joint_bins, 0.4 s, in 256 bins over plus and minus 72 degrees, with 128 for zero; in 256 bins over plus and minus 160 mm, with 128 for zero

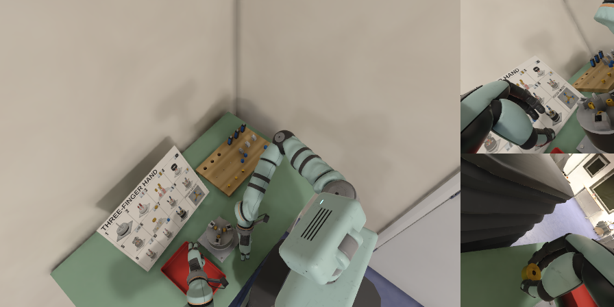R joints 72 47 -93 123 94 -43 -19, 263 -29 866, 0 1 -100, -42 91 0, 19, tips 13 24 104, 20 56 105, 5 55 105. L joints 63 72 -84 140 5 -46 115, 389 86 978, 23 -46 -86, -79 42 -44, 24, tips 13 -21 104, 18 -58 105, 4 -58 105. Torso joints 282. Base. Camera 130 259 2086, 30 -44 -85, -84 -54 -1

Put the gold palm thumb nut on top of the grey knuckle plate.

143 131 141 111 183 103 93 12 128 128 128 128 128 128 128 128 128 128 128 128 128 128 128 128 76 128 128 128 128 128 128 128 128 128 128 128 128 128
